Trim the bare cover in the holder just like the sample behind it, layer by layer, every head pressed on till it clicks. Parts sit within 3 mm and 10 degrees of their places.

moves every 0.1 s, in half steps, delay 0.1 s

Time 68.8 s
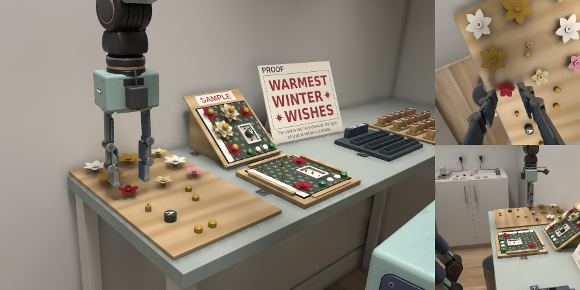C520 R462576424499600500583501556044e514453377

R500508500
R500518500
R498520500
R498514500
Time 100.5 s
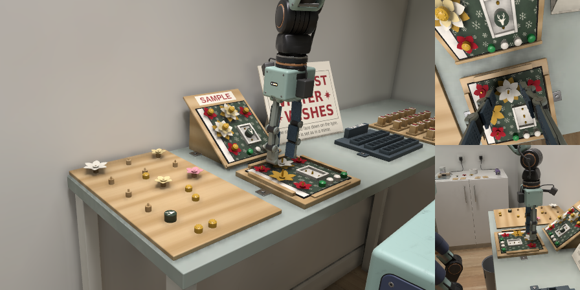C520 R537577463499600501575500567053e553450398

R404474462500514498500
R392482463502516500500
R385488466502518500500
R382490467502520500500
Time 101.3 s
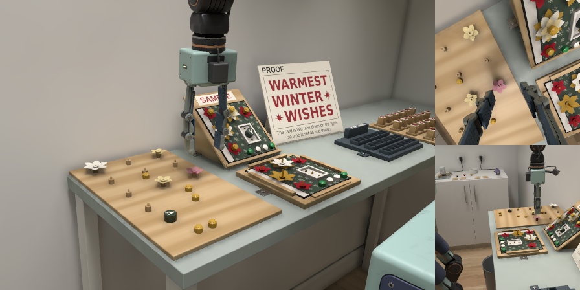C520 R493569449498600503588500547054e529448386

R377506490503520503500
R380508495503518503500
R378512501503518503500
R381516506503518503500
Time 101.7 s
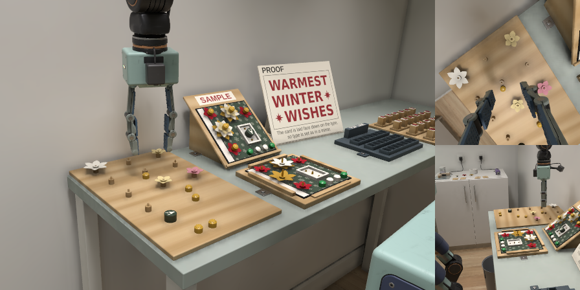C520 R466570447498600504594500534054e515459384

R399520508501518502500
R420522509503516503500
R451520508503510503500
R474518506501506502500
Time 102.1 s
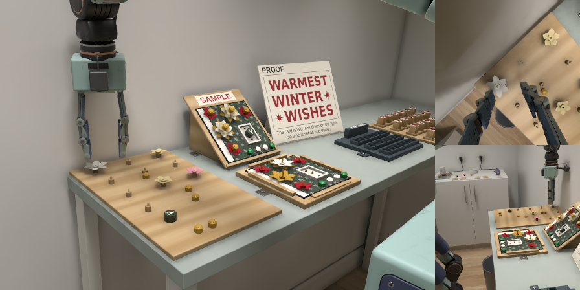C520 R444574448499600506598500520054e504479384

R488512505
hold
hold
R500500500
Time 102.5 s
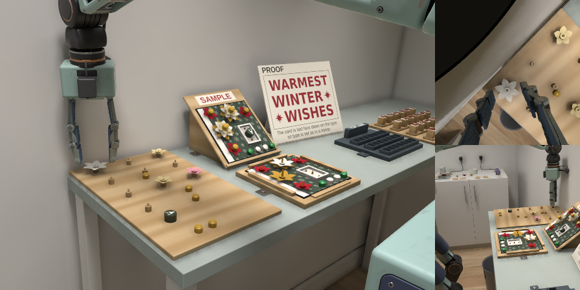C520 R440577449498600506598501518054e502485385

hold
R498508500
R498514500
R500518500
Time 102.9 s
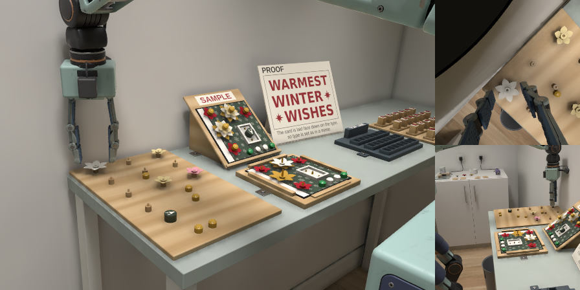C520 R440577449498600506598501518054e502485385

R500512502
hold
R500502500
R500500500502500500485
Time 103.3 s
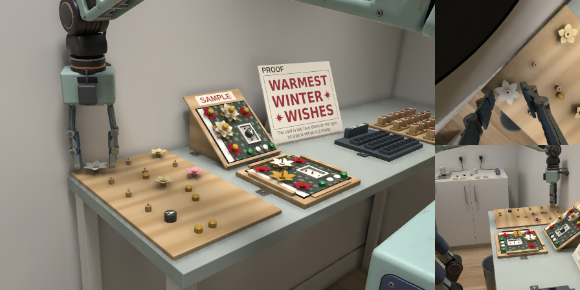C520 R440580449498600506598501518054e502487386

R500500500
hold
hold
hold
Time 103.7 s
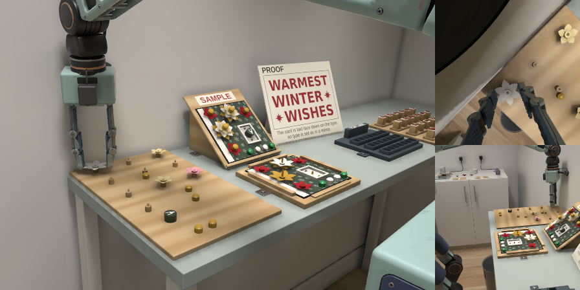C520 R440580449498600507598501518044e502486385

R500500500498500500494
hold
R500502500
hold
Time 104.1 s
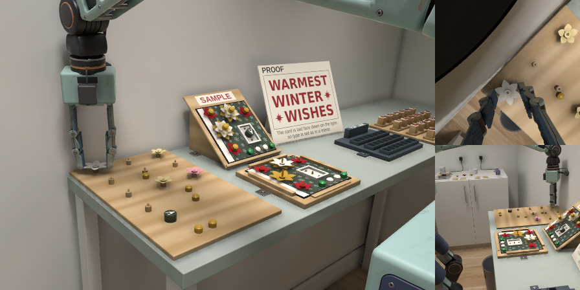C520 R440580449498600506598501518044e502487386

hold
hold
R502482500
R508464500
R539454499
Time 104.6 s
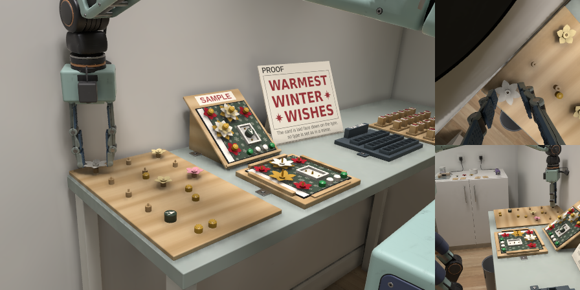C520 R440577449498600506598501518044e502486385

R575460498
R603466499500502500500
R616474498
R624484498
